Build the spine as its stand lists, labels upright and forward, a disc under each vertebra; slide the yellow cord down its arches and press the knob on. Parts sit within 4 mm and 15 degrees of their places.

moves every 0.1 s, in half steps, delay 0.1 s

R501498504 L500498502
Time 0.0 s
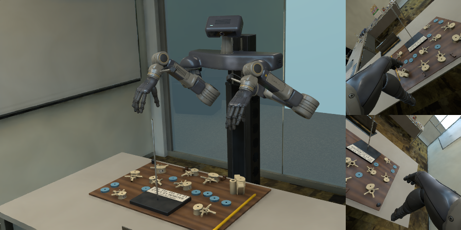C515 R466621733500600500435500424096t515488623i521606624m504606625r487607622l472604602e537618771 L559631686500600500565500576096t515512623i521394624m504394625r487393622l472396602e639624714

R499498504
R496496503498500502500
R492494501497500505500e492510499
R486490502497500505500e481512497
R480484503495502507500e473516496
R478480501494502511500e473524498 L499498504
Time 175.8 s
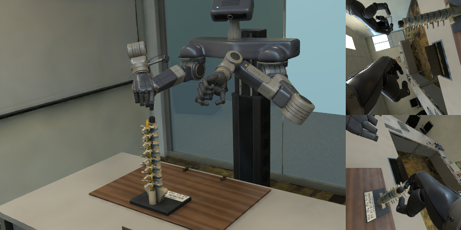C515 R474598638506600500513500401015t517526607i517568608m506544573r490541563l478540557e463596722 L529592614510550414599500512010t518471607i517435608m506457574r490460566l479461560e608604634

R491500570501532480500r500500502l500500502e475536544
R493500570501532480500e477534546
R493500570499532480500r500499501l501500501
R492500568497532482500
R492500566497530482500
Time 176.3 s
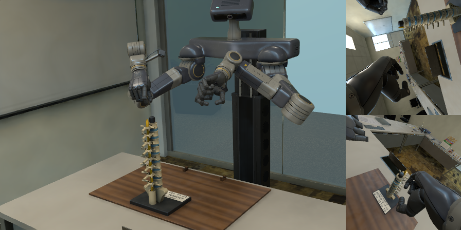C515 R472598656525597495481499402014t517527607i517568608m506543574r490541566l478539559e457607735 L529592614510550414599500512010t518471607i517435608m506457574r490460566l479461560e608604634

R492500564497528482500e487530549
R493500556496526485500e482518555
R495500545496520488500e482508551
R497498533497514492500e486502539
R499498522499508494500e492500526
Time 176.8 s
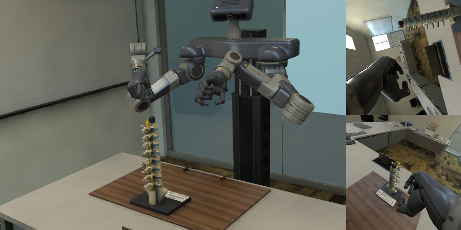C515 R470598671536592482457500410014t517527607i517568608m506543574r490540566l479539559e453614749 L529592615510550414599500512010t518471607i517435608m506457574r490460566l479461560e608604634

R502498512499504496500e496500513
R503500504
hold
hold
hold
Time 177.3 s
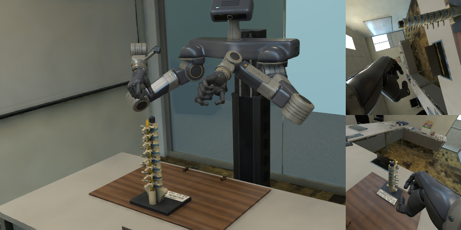C515 R470598674538590480453500412014t517527607i517568608m506543574r490540566l479539559e452615752 L529592614510550414599500512010t518471607i517435608m506457574r490460566l479461560e608604634

hold
hold
hold
hold
hold
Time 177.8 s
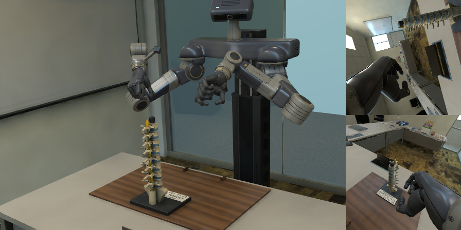C515 R470598674538590480453500412014t517527607i517568608m506543574r490540566l479539559e452615752 L529592615510550414599500512010t518471607i517435608m506457574r490460566l479461560e608604634

hold
hold
hold
hold
hold
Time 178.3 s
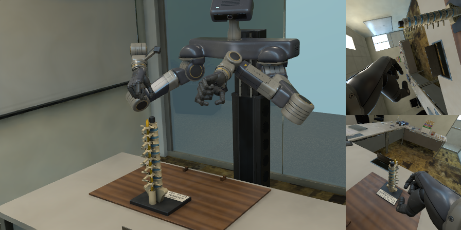C515 R470598674538590480453500412014t517527607i517568608m506543574r490540566l479539559e452615752 L529592615510550414599500512010t518471607i517435608m506457574r490460566l479461560e608604634

done
